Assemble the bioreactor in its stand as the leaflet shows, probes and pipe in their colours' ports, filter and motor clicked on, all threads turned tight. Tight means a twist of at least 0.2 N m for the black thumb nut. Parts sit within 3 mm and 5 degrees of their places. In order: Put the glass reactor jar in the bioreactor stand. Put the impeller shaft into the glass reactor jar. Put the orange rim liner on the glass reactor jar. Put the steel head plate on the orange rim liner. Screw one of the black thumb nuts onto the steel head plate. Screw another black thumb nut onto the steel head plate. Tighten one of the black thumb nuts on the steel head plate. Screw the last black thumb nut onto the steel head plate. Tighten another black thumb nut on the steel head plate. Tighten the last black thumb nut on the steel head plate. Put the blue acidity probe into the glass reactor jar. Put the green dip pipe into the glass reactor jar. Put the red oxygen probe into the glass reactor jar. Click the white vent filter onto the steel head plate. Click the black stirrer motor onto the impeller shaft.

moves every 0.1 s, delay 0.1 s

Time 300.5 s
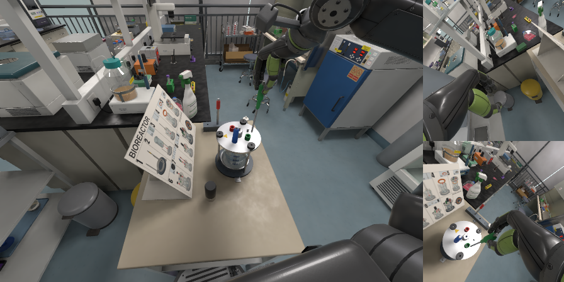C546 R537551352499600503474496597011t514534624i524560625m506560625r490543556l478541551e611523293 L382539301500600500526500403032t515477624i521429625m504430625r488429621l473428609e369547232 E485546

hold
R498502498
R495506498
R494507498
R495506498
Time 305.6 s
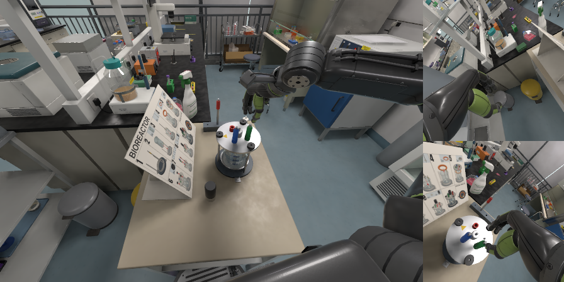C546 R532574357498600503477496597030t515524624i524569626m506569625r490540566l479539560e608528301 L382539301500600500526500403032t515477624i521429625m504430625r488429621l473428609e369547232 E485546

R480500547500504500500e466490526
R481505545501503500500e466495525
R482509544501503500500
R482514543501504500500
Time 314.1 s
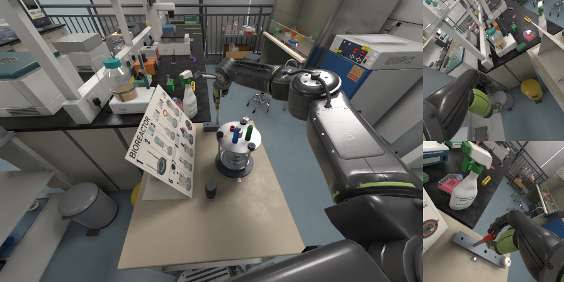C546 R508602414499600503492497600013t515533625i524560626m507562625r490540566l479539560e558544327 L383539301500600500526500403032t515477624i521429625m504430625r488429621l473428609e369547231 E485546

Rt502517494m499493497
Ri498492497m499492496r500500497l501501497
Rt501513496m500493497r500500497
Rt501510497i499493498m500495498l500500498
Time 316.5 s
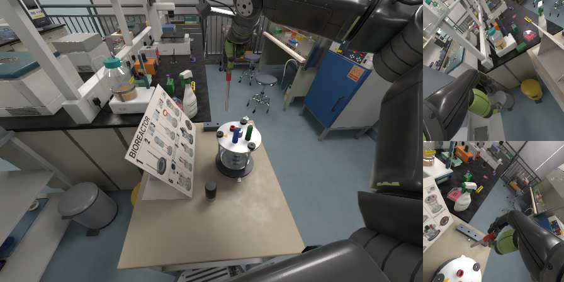C546 R517551380499600504492496600010t515535624i524560625m506562625r490543556l478542551e586514309 L383539301500600500526500403032t515477624i521429625m504430625r488429621l473428609e369547232 E485546

R513503459e524501486
R509503470e517501490
R506503482e510501494
R503501492
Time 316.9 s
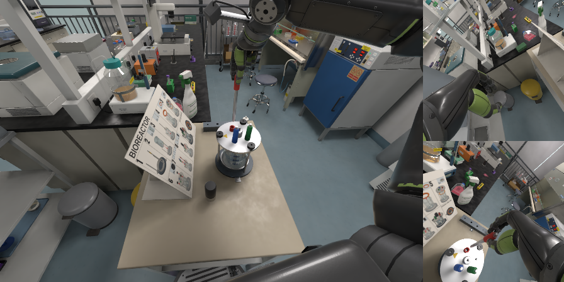C546 R521552365499600504492495600010t515535624i524560625m506562625r490543556l478542551e594514304 L382539301500600500526500403032t515477624i521429625m504430625r488429621l473428609e369547232 E485546

hold
hold
hold
hold
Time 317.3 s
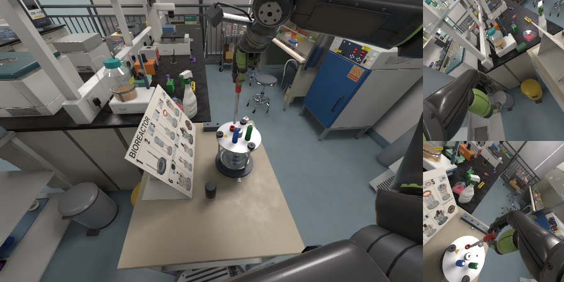C546 R522552364500600504492496600010t515535624i524560625m506562625r490543556l478542551e594514304 L382539301500600500526500403032t515477624i521429625m504430625r488429621l473428609e369547232 E485546

R501499499
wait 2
R499502499
R497505498
R497507498
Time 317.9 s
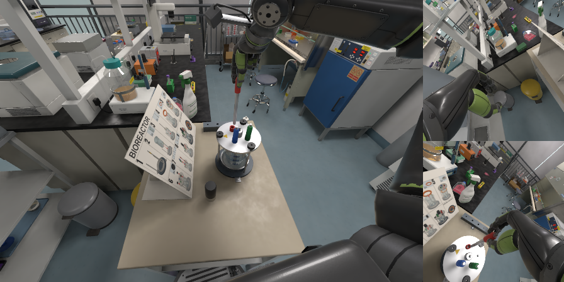C546 R521553364500600503492497600010t515535624i524560625m506562625r490543556l478542551e593514305 L382539301500600500526500403032t515477624i521429625m504430625r488429621l473428609e369547232 E485546

R498507498
R499506499
R500505499
R501504499
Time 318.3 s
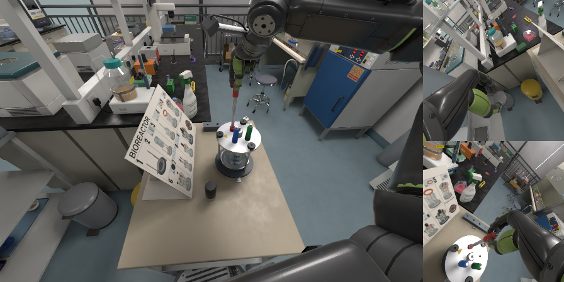C546 R520556364500600504492496600010t515535624i524560625m506562625r490543556l478542551e593515305 L382539301500600500526500403032t515477624i521429625m504430625r488429621l473428609e369547232 E485546

R502504499
Rt503515495m500491496
R501500499
R501499499
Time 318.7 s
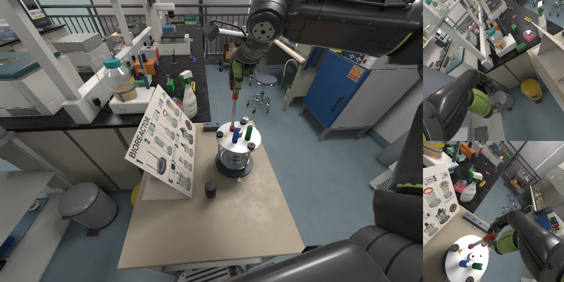C546 R520558364500600503492497600010t515535624i524560625m506562625r490543556l478542551e593516306 L382539301500600500526500403032t515477624i521429625m504430625r488429621l473428609e369547232 E485546

hold
R501500499
R502507499500500501500
R503515499
R503518500500500501500
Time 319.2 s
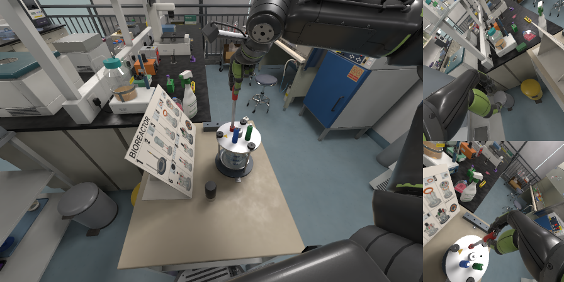C546 R520560364499600503492497600010t516535624i524560625m506561625r490543556l478542551e595518306 L382539301500600500526500403032t515477624i521429625m504430625r488429621l473428609e369547232 E485546

R502518500e503506502
R502520499500500501500e503506501
R502522499e503508502
R502524499500500501500e503510504
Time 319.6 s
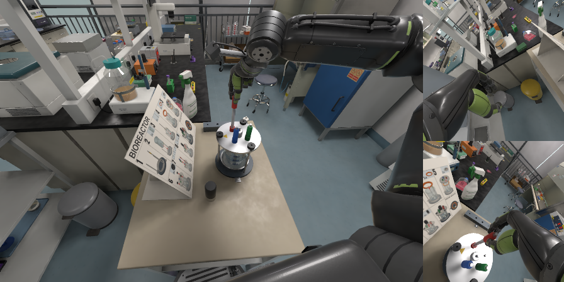C546 R521569364498600503492497600010t516535624i524560625m506561625r490543556l478542551e596521307 L382539301500600500526500403032t515477624i521429625m504430625r488429621l473428609e369547232 E485546

R502526500e502511505
R502527500500500501500e501509504
R501526499e501510504
R501523499e500510505
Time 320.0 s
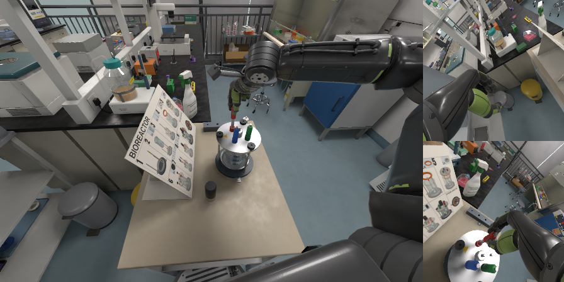C546 R521581364497600503492497600010t516535624i524560625m506561625r490543556l478542551e596525309 L382539301500600500526500403032t515477624i521429625m504430625r488429621l473428609e369547232 E485546

R501520499e498509505
R501515500e499506503
R500509500
R500504500
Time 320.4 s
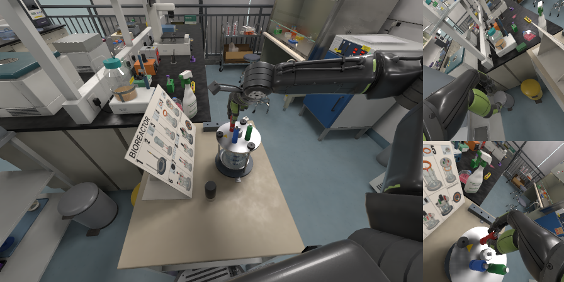C546 R521589364497600503492497600010t515535624i524559625m506561625r490543556l478542551e596528310 L382539301500600500526500403032t515477624i521429625m504430625r488429621l473428609e369547232 E485546

hold
hold
Rt501508497i499497499m500496498
R501500500t500501500i500501500m500500501
Rt500498500i500502500m500502500
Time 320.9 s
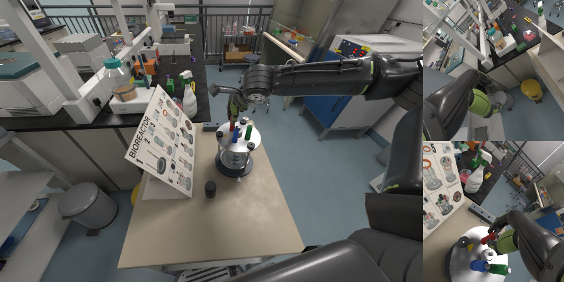C546 R521589365497600503492497600012t515534624i524560625m506561625r490543556l478542551e596528310 L382539301500600500526500403032t515477624i521429625m504430625r488429621l473428609e369547232 E485546

Rt500497500i500504500m500505500
Rt500493499i500507500m500508499r500499502l500499501
Rt500492499m500506500r500498506l500498505
R501498498t500495500i500504501m500502501r500499504l500499504
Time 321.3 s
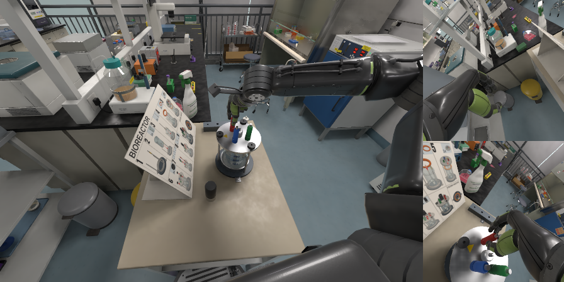C546 R521590364497600503492497600025t515527624i524566625m506569624r490541558l478541552e596528310 L382539301500600500526500403032t515477624i521429625m504430625r488429621l473428609e369547232 E485546

Rr500499503l501498504
Rr500499505l501499504
Rl501499504
Ri500501500r500501503
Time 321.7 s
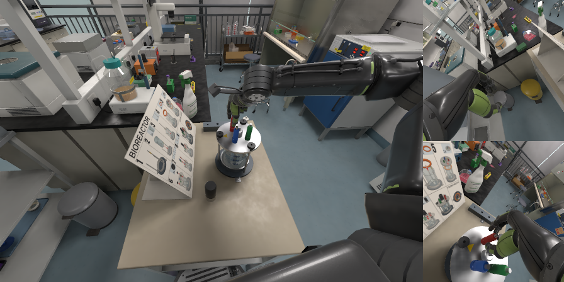C546 R521589364497600503492497600028t515525624i524568626m506568626r490540564l479539558e596528310 L382539301500600500526500403032t515477624i521429625m504430625r488429621l473428609e369547232 E485546

Rr500500502
Rr500500501l500500501
R501492499t500492500i499508500m500508500
R501480499
R503470503t500494500
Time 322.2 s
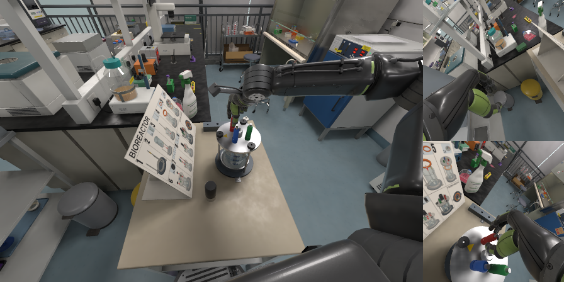C546 R521587364497600503492497600036t515521624i524573626m506572626r490540566l479539560e596527309 L382539301500600500526500403032t515477624i521429625m504430625r488429621l473428609e369547232 E485546

R507465510
R512471523499500500500
R518486537e496498502
R521502545499499499500
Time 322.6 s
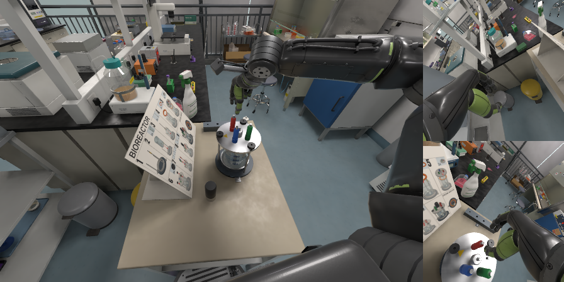C546 R524575372497600502492498600044t515517624i523576626m506576626r490540566l479539560e596524309 L382539301500600500526500403032t515477624i521429625m504430625r488429621l473428609e369547232 E485546

R522514546
R521525542500500500500
R519533536
R516539532500500500500
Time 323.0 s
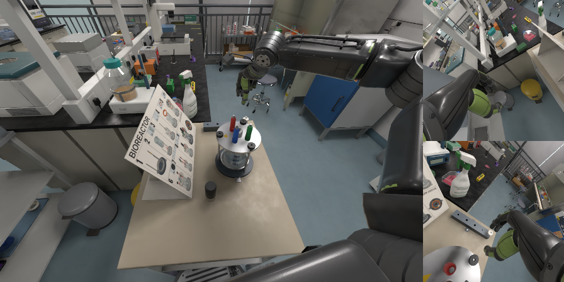C546 R533583391498600501491499600044t515517624i523576626m506576626r490540566l479539560e593531313 L382539301500600500526500403032t515477624i521429625m504430625r488429621l473428609e369547232 E485546

R515542530500500499500e486519514
R514543529
R514543530
R514544529500500500500
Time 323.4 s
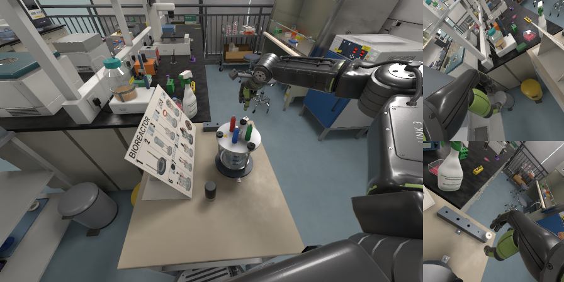C546 R540601404499600500491500600044t515517624i523576626m506576626r490540566l479539560e587540319 L383539301500600500526500403032t515477624i521429625m504430625r488429621l473428609e369547232 E485546

R513541528
R511535523500500500500
R509527517
R506516510
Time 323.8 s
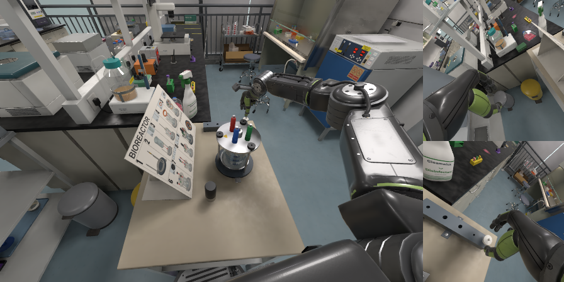C546 R545617416499600499491501600044t515517624i523576626m506576626r490540566l479539560e578552323 L383539301500600500526500403032t515477624i521429625m504430625r488429621l473428609e369547231 E485546

R502506503
hold
hold
R501499499
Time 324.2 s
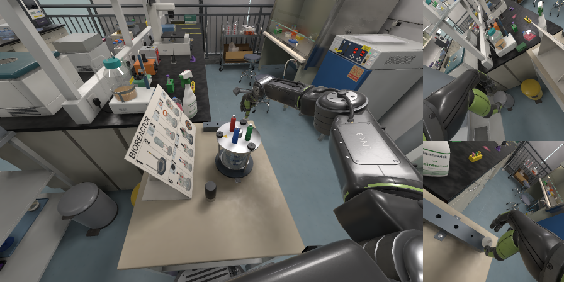C546 R546620418499600500491500600044t515517624i523576626m506576626r490540566l479539560e577554324 L383539301500600500526500403032t515477624i521429625m504430625r488429621l473428609e369547231 E485546

hold
hold
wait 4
R500498498
hold
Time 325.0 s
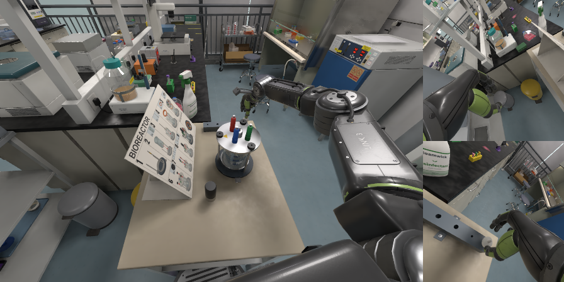C546 R546620418499600500491500600044t515517624i523576626m506576626r490540566l479539560e577554324 L383539301500600500526500403032t515477624i521429625m504430625r488429621l473428609e369547231 E485546

hold
hold
R505504498
R508510497500500499500
R508515497
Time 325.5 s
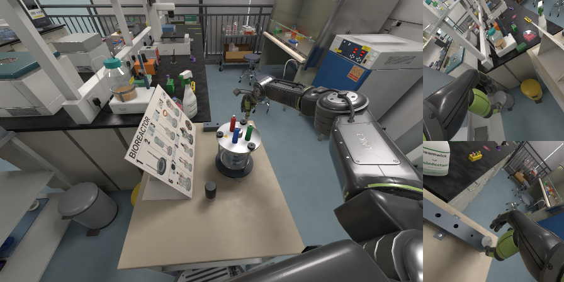C546 R548622417500600500491500600044t515517624i523576626m506576626r490540566l479539560e578555324 L383539301500600500526500403032t515477624i521429625m504430625r488429621l473428609e369547231 E485546

R505517497e496508502
R502514498e495506501
R500509499
hold
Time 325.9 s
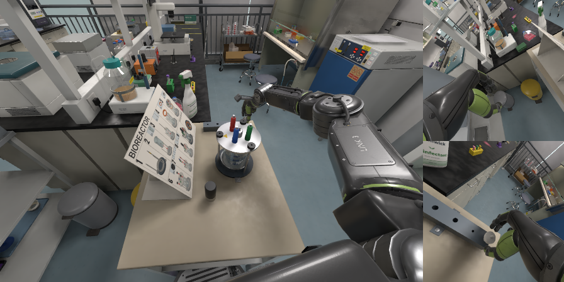C546 R548628417500600500491500600044t515517624i523576626m506576626r490540566l479539560e577557324 L383539301500600500526500403032t515477624i521429625m504430625r488429621l473428609e369547232 E485546

R501500498
hold
hold
Rt500506500i500493500m500494500
Rt500512500i500487500m500487500
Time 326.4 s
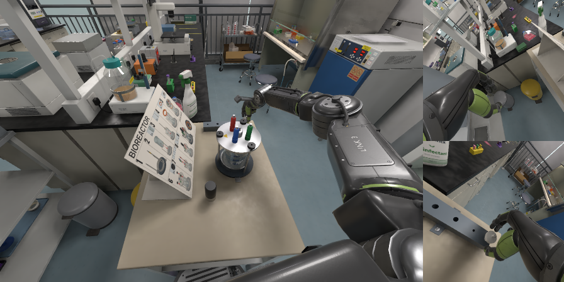C546 R549628417500600500491500600043t515518624i523576626m506576626r490540566l479539560e577557324 L383539301500600500526500403032t515477624i521429625m504430625r488429621l473428609e369547232 E485546

Rt500512500i500487500m500487500
Rt500511500i500487499m500487499
Rt501507498i500495498m500496498
Rt503524491i498488495m499489494r500500498l500501498
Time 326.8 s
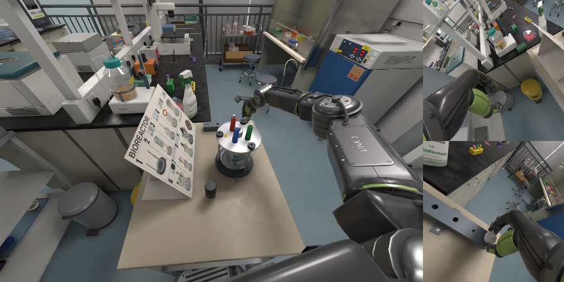C546 R549628417500600500491500600026t515524625i524565627m507566627r490540566l479539560e577557324 L383539301500600500526500403032t515477624i521429625m504430625r488429621l473428609e369547232 E485546

Rt505540482i497482492m499482490r500500497l501500497
Rt505542480i497479492m499480490l501500497
Rt505542480i496476491m499478489r500500497l501501497
R500499499r500500497l501500497
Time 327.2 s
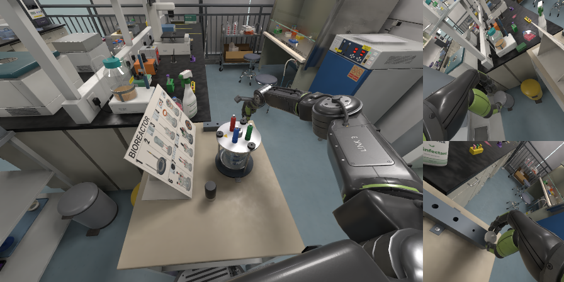C546 R549628417500600500491500600023t515527624i525565625m507566625r490540563l479539557e577557324 L383539301500600500526500403032t515477624i521429625m504430625r488429621l473428609e369547232 E485546

Rr500500497l500500498
Rr500500497l500500498
hold
R501497498r500501497l500501498
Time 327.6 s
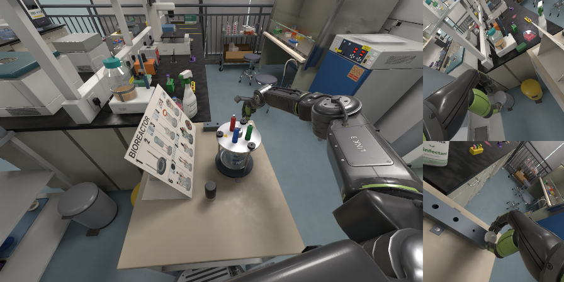C546 R549628417500600500491500600023t515527624i523565626m507566625r491540559l479540554e577557324 L383539301500600500526500403032t515477624i521429625m504430625r488429621l473428609e369547232 E485546

R501489498
R500479496500499500500
R498471490500496500500r499501499l500501499
R497466482500492500500
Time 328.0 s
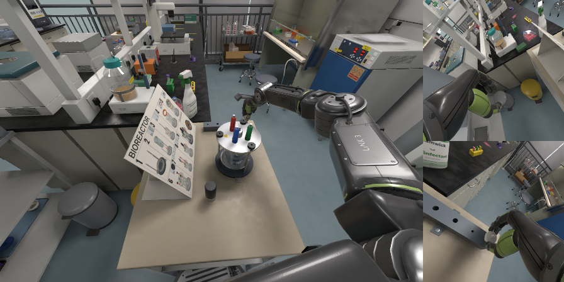C546 R548623416501600500489500599023t515527624i523565626m507566625r491541557l479540552e581553322 L383539301500600500526500403032t515477624i521429625m504430625r488429621l473428609e369547231 E485546

R496461476500488500500
R495457471500485500500m498478490r500502499e528477485
R494455470500484500500e525479485
R493455470499484501500e522482484
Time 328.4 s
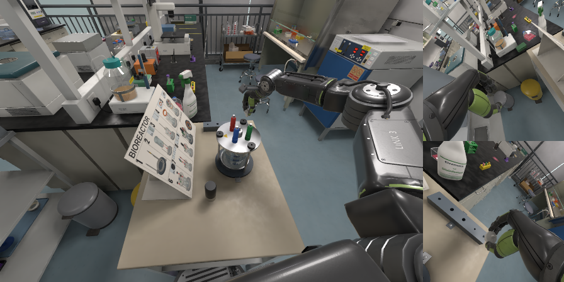C546 R546606406501600501471500596023t516527624i523566626m504565625r490542556l478541551e593544316 L383539301500600500526500403032t515477624i521429625m504430625r488429621l473428609e369547231 E485546

R493455469499484501500e519484485
R493456467499484500500
R492464462500483500500
R491474456500482500500t503541480i498475490m503481491
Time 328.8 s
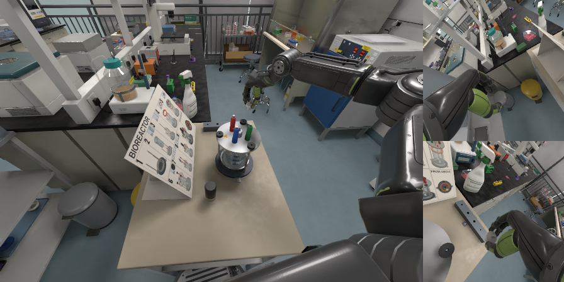C546 R543588393501600501450500587022t516527624i522566626m503563625r490543556l478541551e602538309 L382539301500600500526500403032t515477624i521429625m504430625r488429621l473428609e369547232 E485546

R490487451499483500500
R490497450499484500500
R491503453499486500500e516504485
R492505460499488500500e513503487
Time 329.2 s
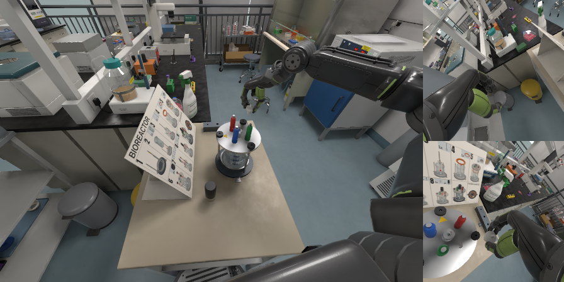C546 R538584373501600501431500572023t515527624i526565626m508565626r490543556l478541551e611539301 L382539301500600500526500403032t515477624i521429625m504430625r488429621l473428609e369547232 E485546

R494509473499492501500
R497512486499495501500t504539482i494478491m497480490
R499508494t503535485i495480493m498482492l500501499
Rt503530488i496483494m499485493
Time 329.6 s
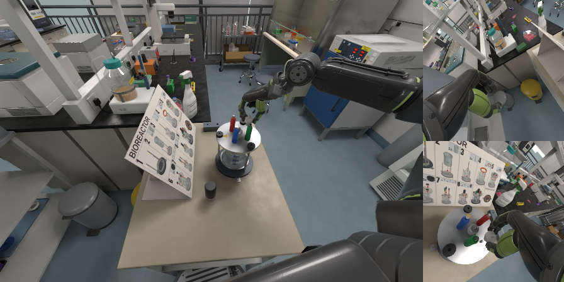C546 R536588363501600501423500564023t514527624i525565626m506565626r490543556l478541551e613541299 L382539301500600500526500403032t515477624i521429625m504430625r488429621l473428609e369547232 E485546

hold
hold
hold
R502502499
R503506499501500500500
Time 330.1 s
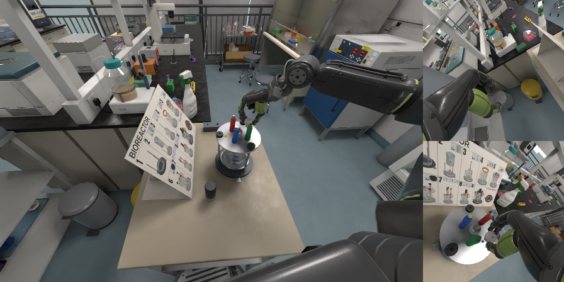C546 R536588363500600500423500564023t514527624i525565626m507565626r490543556l478542550e613541299 L382539301500600500526500403032t515477624i521429625m504430625r488429621l473428609e369547232 E485546

R503508498
R502508498
R501507499
R500506499
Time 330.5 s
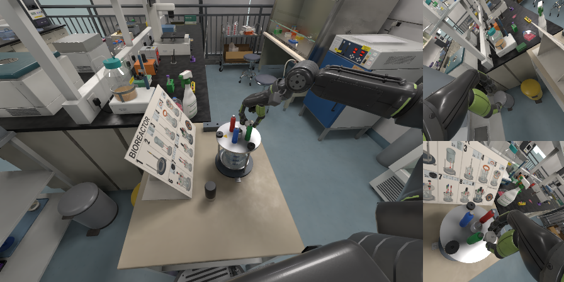C546 R537592363500600501423500564023t514527624i525565626m507565626r490543556l478542550e614543298 L382539301500600500526500403032t515477624i521429625m504430625r488429621l473428609e369547232 E485546

R500503499
hold
hold
R500502499t504530489i496482494
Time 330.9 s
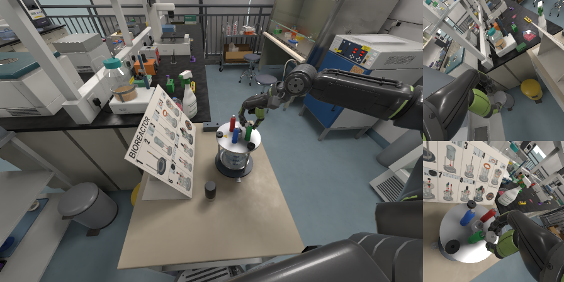C546 R537594363500600501423500564023t514527624i525565626m507565625r490543556l478542550e614543298 L382539301500600500526500403032t515477624i521429625m504430625r488429621l473428609e369547232 E485546

R500504499
R500505499
R500505499
R501506498t505533487i496481493m499484493
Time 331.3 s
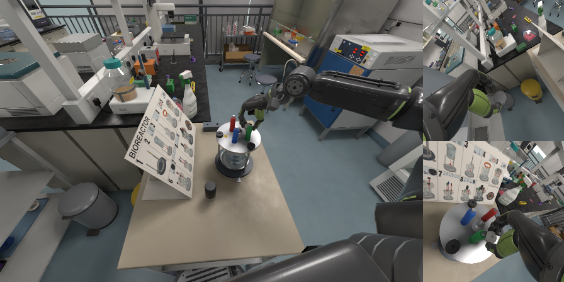C546 R537595363500600501423499564023t515527624i524565626m506565625r490543556l478542550e614544298 L382539301500600500526500403032t515477624i521429625m504430625r488429621l473428609e369547232 E485546

R501508498t506537484i496479492m499482492
R501510499t506540481i496477491m499480491
R501512499t507542479i497476490m500480490
Rm500480491
